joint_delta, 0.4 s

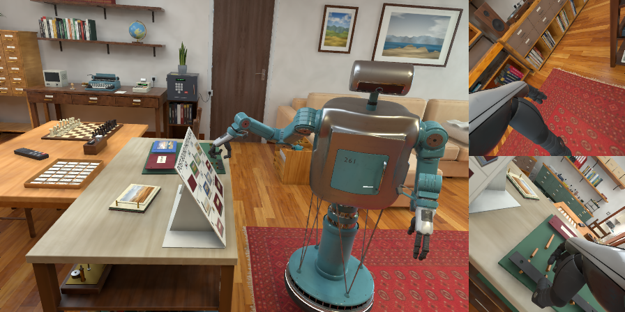R joints -42 14 89 126 52 -81 20, 83 -630 846, 0 0 -100, 39 -92 -1, 20, tips 17 23 106, 17 71 107, 6 43 74. L joints 6 11 -13 144 1 -108 17, 368 195 760, -17 0 -99, -99 0 17, 96, tips 15 12 123, 21 -106 124, 4 -106 125. Torso joints 199. Base. Camera 1389 -226 1388, -91 -23 -36, -27 96 6

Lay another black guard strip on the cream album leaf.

R525477449495453534495499t500500500i500500500m500500500
